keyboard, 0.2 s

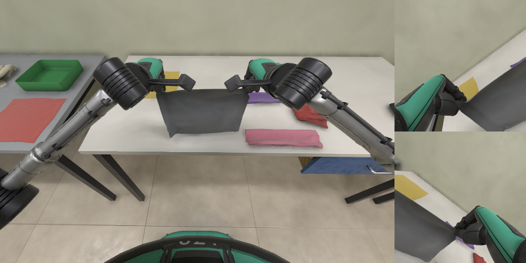R 148 301 389, -1 93 38, 0 -38 93, 0, tips 17 47 124, 23 54 127, 6 47 126, -12 46 122, -28 49 109. L -106 300 390, 0 92 39, 1 39 -92, 0, tips 15 -41 125, 22 -50 126, 5 -47 126, -12 -47 122, -27 -49 109. Base. Head 0 49. Camera 1359, 0 79 61, 100 0 0

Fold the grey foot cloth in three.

R> r3 s17 k1 L> r3 s17 k1
